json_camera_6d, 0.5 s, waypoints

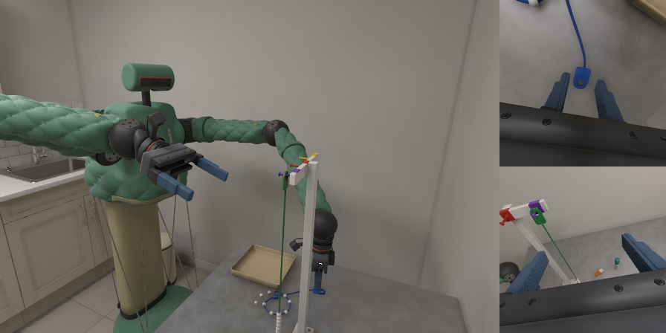R -86 33 558, 84 45 -31, -45 25 -86, 110. L 223 377 929, -1 96 28, 24 -27 93, 38. Camera 657, 1 -96 -28
{"right": {"position": [-0.086, 0.033, 0.558], "rotation": [0.310, -0.858, -0.409, -0.448, 0.248, -0.859], "gripper": 0.110}, "left": {"position": [0.223, 0.377, 0.929], "rotation": [-0.971, -0.074, 0.227, 0.239, -0.271, 0.932], "gripper": 0.038}}

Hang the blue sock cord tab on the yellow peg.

{"right": {"position": [-0.086, 0.033, 0.558], "rotation": [0.310, -0.857, -0.411, -0.448, 0.250, -0.858], "gripper": 0.110}, "left": {"position": [0.224, 0.401, 0.936], "rotation": [-0.970, -0.070, 0.234, 0.244, -0.270, 0.931], "gripper": 0.038}}
